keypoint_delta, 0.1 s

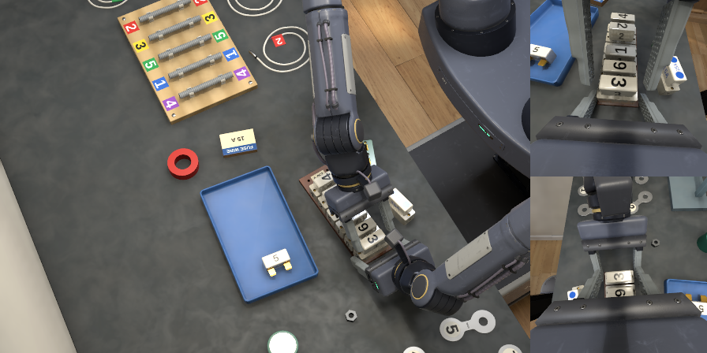R 148 1494 644, 30 82 -49, -85 0 -52, 61. L 156 1557 636, -37 69 62, 86 0 52, 75. Camera 1575, -3 89 46, 100 3 0

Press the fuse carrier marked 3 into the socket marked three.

R500496500500501499500501499 L500500500492499495509500506
